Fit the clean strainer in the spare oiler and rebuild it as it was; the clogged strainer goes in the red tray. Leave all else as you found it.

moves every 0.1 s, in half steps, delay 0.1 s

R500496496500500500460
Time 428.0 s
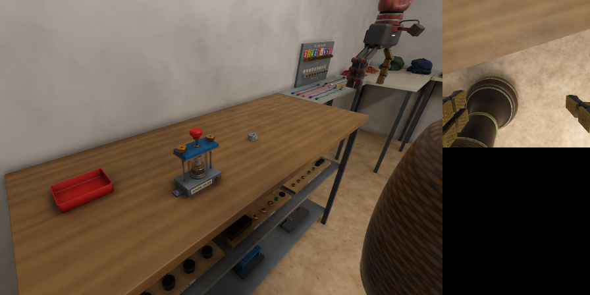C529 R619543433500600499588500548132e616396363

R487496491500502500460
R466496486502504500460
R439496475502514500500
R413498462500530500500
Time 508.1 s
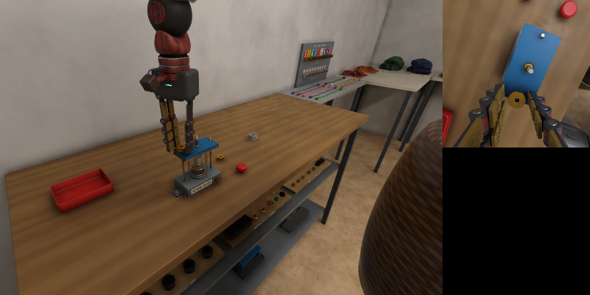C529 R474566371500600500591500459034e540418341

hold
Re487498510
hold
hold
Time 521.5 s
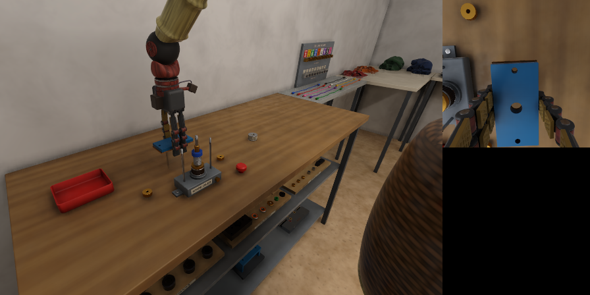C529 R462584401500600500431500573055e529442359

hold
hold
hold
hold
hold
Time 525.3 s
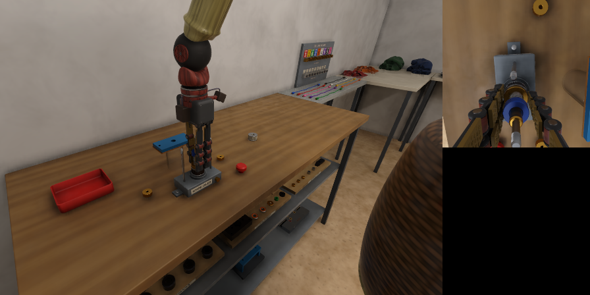C529 R483584379500600500431500573034e537428349

hold
hold
hold
R502480498
R502462498
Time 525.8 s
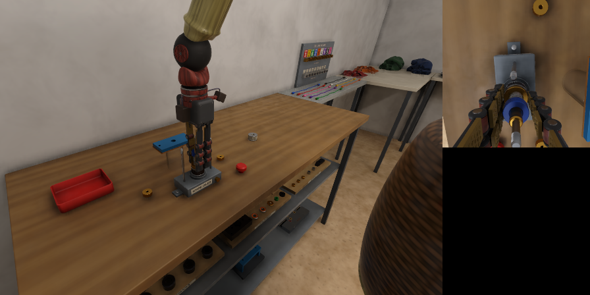C529 R483583379500600500431500573034e538427349

R504444498
R504438498
R504446500
R504458500
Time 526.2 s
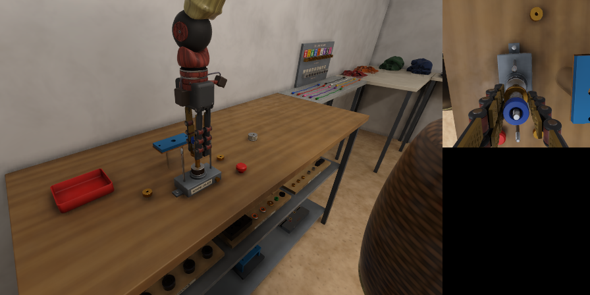C529 R483572379499600500431499573034e541421347

R502468498
R502470498
R504468498
R504464498
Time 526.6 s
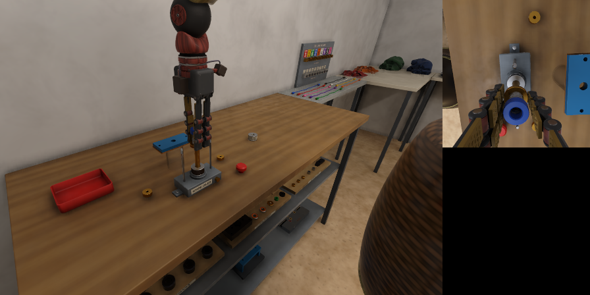C529 R483566379500600500431500573034e544416345

R502458500
R502454500
R499462490
R489476477
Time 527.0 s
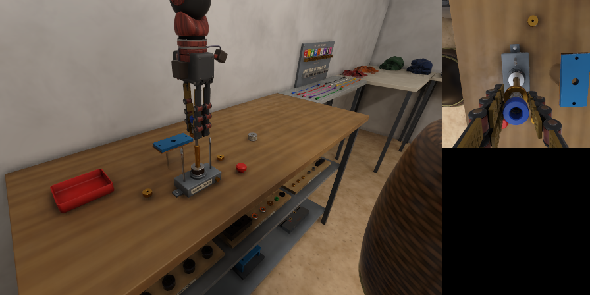C529 R483558379500600500431500573034e547412344

R479490458
R470498447
R469512441
R469526441
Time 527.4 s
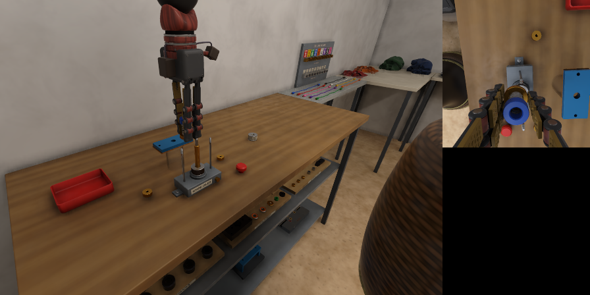C529 R478557370500600500431500573034e545411339

R474540447
R476550454
R482560464
R487564471
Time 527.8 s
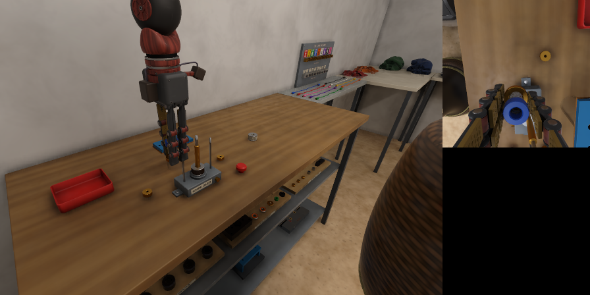C529 R471567359501600500431500573034e538417335

R489568477
R494570483
R497572490
R501570494
